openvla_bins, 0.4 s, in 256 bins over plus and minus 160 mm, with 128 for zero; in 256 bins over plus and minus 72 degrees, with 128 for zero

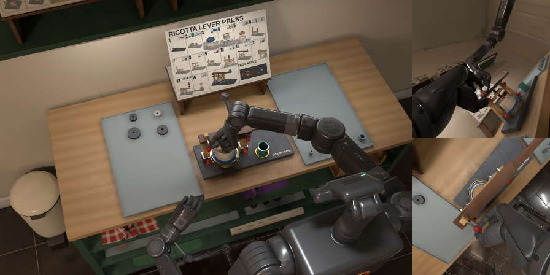R 21 32 1733, -74 53 42, 58 17 80, 2, tips 16 35 124, 16 59 125, 6 45 63, -10 43 56, -22 42 51. L -27 227 1662, 38 -55 75, -48 57 66, 16, tips 15 -25 124, 15 -69 126, 7 -44 74, -10 -40 66, -22 -39 59. Base. Camera 1708, 1 -51 -86

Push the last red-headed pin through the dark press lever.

126 122 132 128 128 128 0 128 128 128 128 128 128 128 128 128 128 128 128 128 128 128 128 128 128 128 128 128 41 128 128 128 128 128 128 128 128 128 128 128 128 128 128 128 128 128 128
